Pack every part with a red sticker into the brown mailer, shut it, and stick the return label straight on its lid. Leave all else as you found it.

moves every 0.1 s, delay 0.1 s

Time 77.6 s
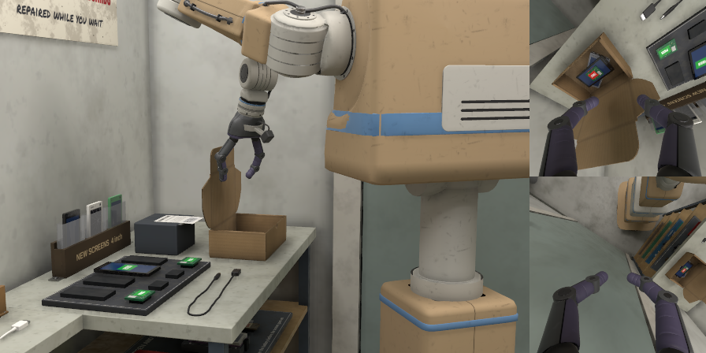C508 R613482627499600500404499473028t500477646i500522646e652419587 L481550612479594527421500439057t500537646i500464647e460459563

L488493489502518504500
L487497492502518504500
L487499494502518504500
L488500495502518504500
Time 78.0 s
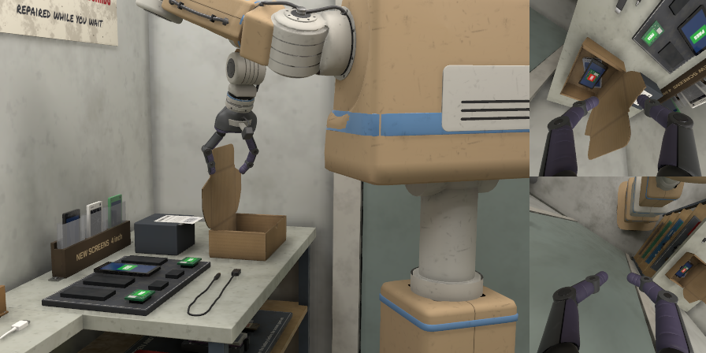C508 R613482627499600500404499473028t500477646i500522646e652419587 L477547607482592534409496460057t500537646i500464647e452459553

L487500495503519504500
L487500495503519504500
L486500495503518504500
L487500495502518504500
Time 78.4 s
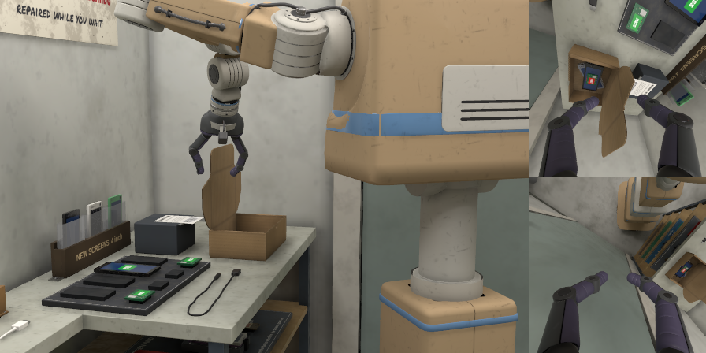C508 R613482627499600500404499473028t500477646i500522646e652419587 L470548606488590542401491489057t500537646i500464647e444465541

L488499496502518504500
L489499496503517504500
L490499496502514504500
L493499496501511503500
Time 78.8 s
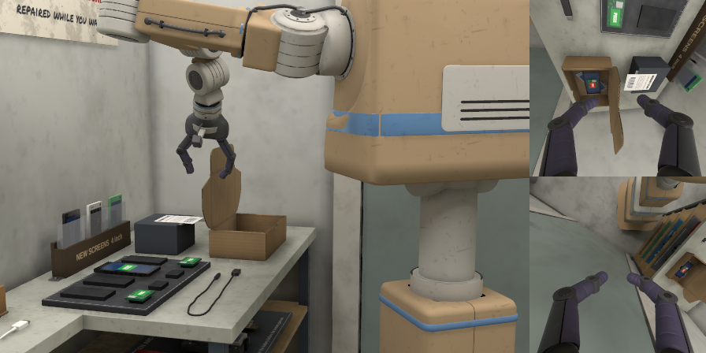C508 R613482627499600500404499473028t500477646i500522646e652419587 L465548604494588547402487512057t500537646i500464647e439471528

L496499498501507502500
L499499499501503501500
hold
L502498499
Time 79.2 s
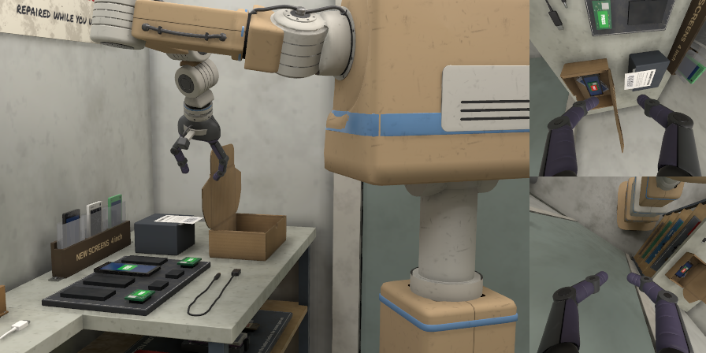C508 R613482627499600500404499473028t500477646i500522646e652419587 L462548603497587550405483525057t500537646i500464647e438474523

hold
L503498501 B500500501
L504498503500501500500 B500500503
L506498506500502500500 B499501507
L508499510500502500500 B498502511
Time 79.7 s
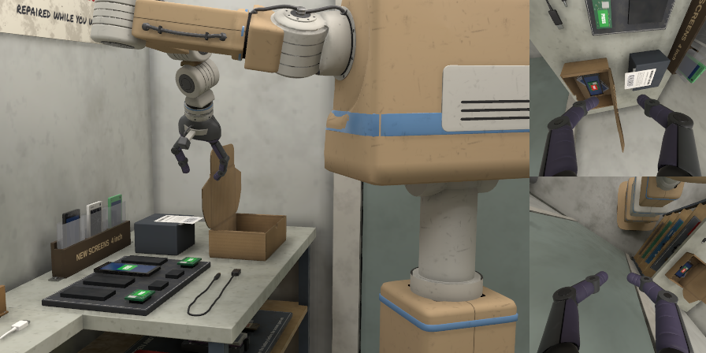C508 R613482627499600500404499472028t500477646i500522646e652419587 L462548604497587550405483526057t500537646i500464647e438473524

L510499513500503500500 B498502515
L512498516500504500500 B498502518
L513498518500504500500 B498502520
L514498519500504500500 B498502521
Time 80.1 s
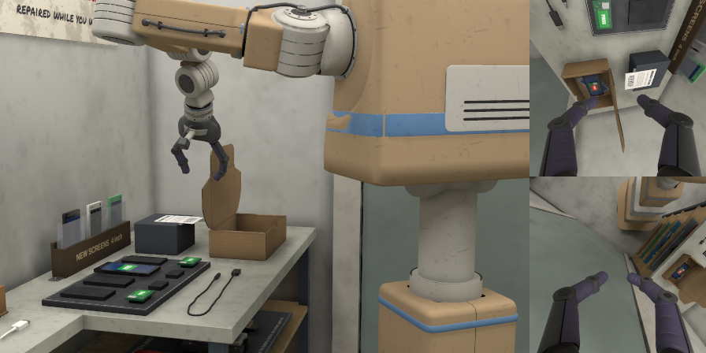C508 R608481627499600500405499468028t500477646i500522646e649419589 L462548604498587549405483526057t500537646i500464647e439471524

L514498519501504500500 B498502521
L515498519501504500500 B497503522
L514498519500504500500 B497503521
L513498517500504500500e507494521 B498502519
